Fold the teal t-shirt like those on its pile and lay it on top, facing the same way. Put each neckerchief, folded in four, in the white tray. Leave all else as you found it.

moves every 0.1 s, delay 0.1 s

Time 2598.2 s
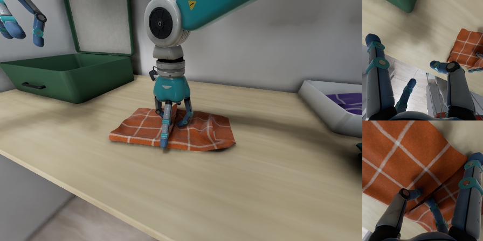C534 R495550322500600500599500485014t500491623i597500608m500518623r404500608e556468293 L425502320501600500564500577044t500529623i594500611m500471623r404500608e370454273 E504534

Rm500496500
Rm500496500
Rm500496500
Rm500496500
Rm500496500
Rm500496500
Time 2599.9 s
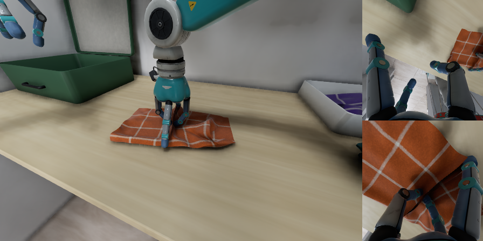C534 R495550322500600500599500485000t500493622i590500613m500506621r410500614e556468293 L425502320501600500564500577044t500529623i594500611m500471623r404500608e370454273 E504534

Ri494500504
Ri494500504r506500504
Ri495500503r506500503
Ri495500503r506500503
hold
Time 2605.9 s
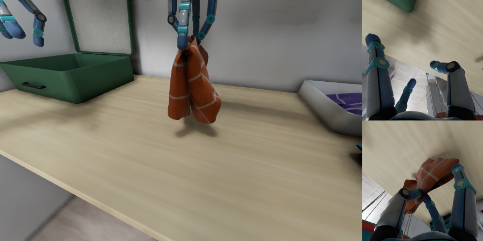C534 R506503325500600500597500477000t500493622i575500622m500506622r425500622e568440289 L425502320501600500564500577044t500529623i594500611m500471623r404500608e370454273 E504534

hold
hold
hold
hold
hold
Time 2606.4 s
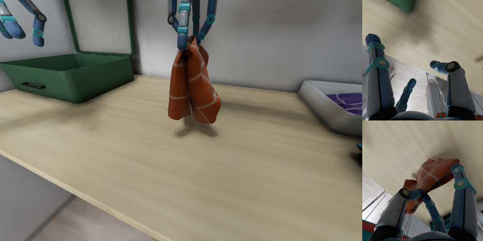C534 R506503325500600500597500477000t500493622i575500622m500506622r425500622e568440289 L425502320501600500564500577044t500529623i594500611m500471623r404500608e370454273 E504534

R505498501
R511496503500501500500
R519495506
R524494508500502500500
R528494510
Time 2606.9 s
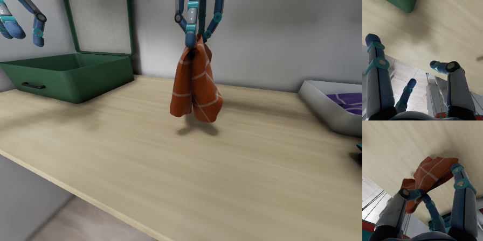C534 R510502327500600500597500476000t500493622i575500622m500506622r425500622e572439289 L425502320501600500564500577044t500529623i594500611m500471623r404500608e370454273 E504534

R530493512500502500500
R531494512500502500500
R531495512500502499500
R531496512500502499500
R531497512500502500500
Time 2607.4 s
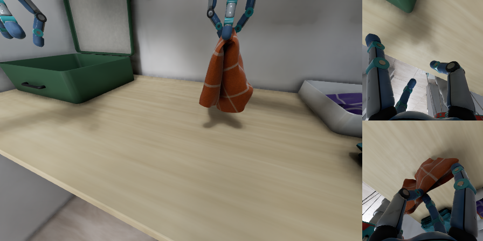C534 R527499333500600500596500472000t500493622i575500622m500506622r425500622e583439287 L425502320501600500564500577044t500529623i594500611m500471623r404500608e370454273 E504534

R531498512500502500500
R531499513500502500500
R531500514500502500500
R530500514500502500500
R531501514501503500500
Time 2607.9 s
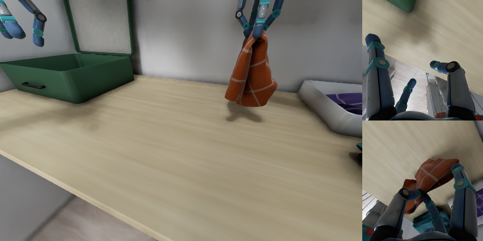C534 R544499341500600499595500469000t500493622i575500622m500506622r425500622e591441286 L425502320501600500564500577044t500529623i594500611m500471623r404500608e370454273 E504534

R530501513
R530501513500502500500
R531502512500502499500
R531503510500502499500
R531503508
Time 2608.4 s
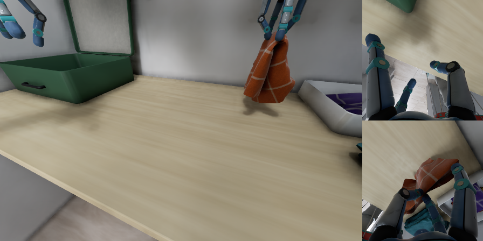C534 R561501349500600500594500465000t500493622i575500622m500506622r425500622e596445285 L425502320501600500564500577044t500529623i594500611m500471623r404500608e370454273 E504534

R533503507
R533504506
R530504504e509502496
R526504502
R520502502
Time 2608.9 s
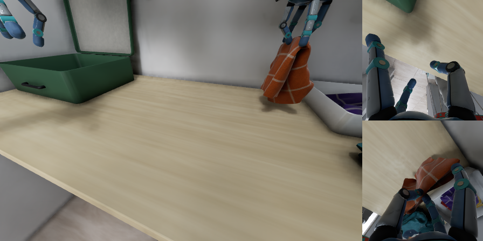C534 R578504353500600499593499464000t500493622i575500622m500506622r425500622e601448284 L425502320501600500564500577044t500529623i594500611m500471623r404500608e370454273 E504534

R515502501
R508500500
hold
hold
hold
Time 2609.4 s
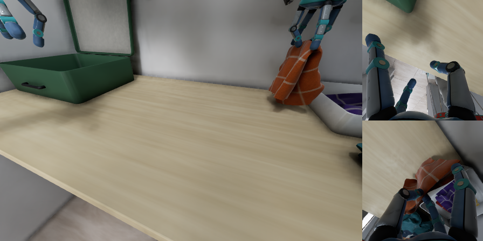C534 R585505354500600500593499464000t500493622i575500622m500506622r425500622e603449283 L425502320501600500564500577044t500529623i594500611m500471623r404500608e370454273 E504534

E497499
E481492
E452481
E422468
E405461
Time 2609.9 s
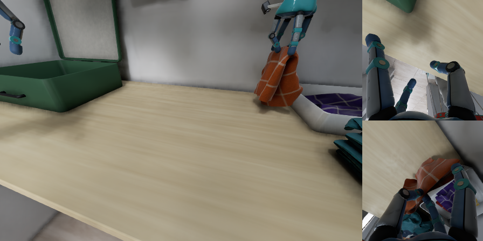C531 R570506362501600500597499475000t500493622i575500622m500506622r425500622e596450294 L415503311501600500554500584044t500529623i594500611m500471623r404500608e365455257 E497531

E409462
E434473
hold
hold
hold
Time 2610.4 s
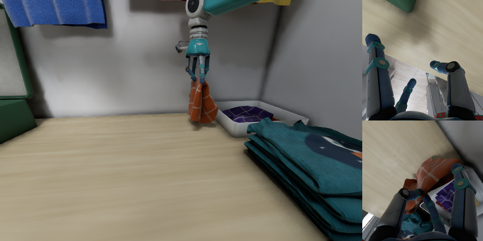C522 R515510377501600500599499513000t500493622i575500622m500506622r425500622e564453324 L390507272501600500519500598044t500529623i594500611m500471623r404500608e364458204 E476522

hold
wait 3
R503500500500502500500
R506501501500505500500
R508503503500507500500
R510505504500509501500
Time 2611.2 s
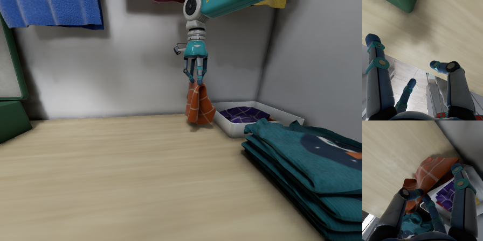C522 R514511378501600500599499510000t500493622i575500622m500506622r425500622e564454325 L389507271501600500518500598044t500529623i594500611m500471623r404500608e364459202 E475522

R513506504500510501500
R514505504500511500500
R515504504500512500500
R515504504500511500500
R515504503500509500500
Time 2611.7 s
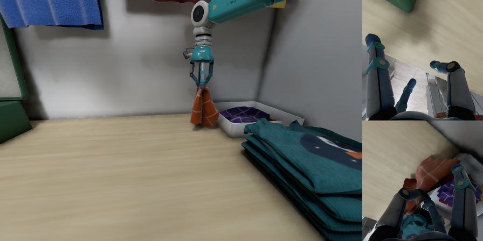C522 R521514381500600500600500490000t500493622i575500622m500506622r425500622e568455325 L389507271501600500518500598044t500529623i594500611m500471623r404500608e364459202 E475522

R516503503500506500500
R516502503501504500500
R516502502
R517502502500502500500
R517502503
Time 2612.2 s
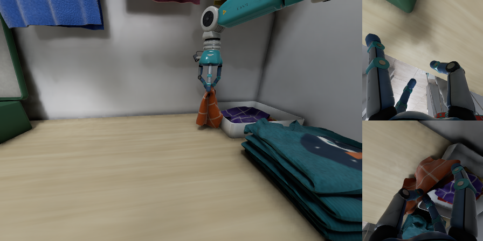C522 R529517383500600500598500480000t500493622i575500622m500506622r425500622e574456325 L389507271501600500518500598044t500529623i594500611m500471623r404500608e364459202 E475522

R516501502500502500500
R517501502500502500500
R517501501
R517501502
R516501502500498500500
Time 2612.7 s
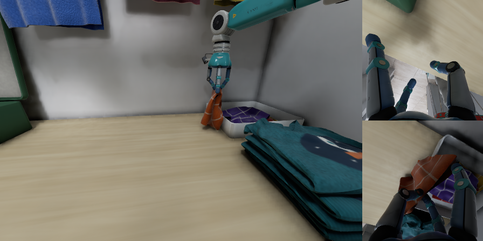C522 R539518384500600500597500477000t500493622i575500622m500506622r425500622e580457325 L389507271501600500518500598044t500529623i594500611m500471623r404500608e364459202 E475522

R516501501500497500500
R517501501500497500500
R516500501500496500500
R515500502500496500500
R513500501500497500500
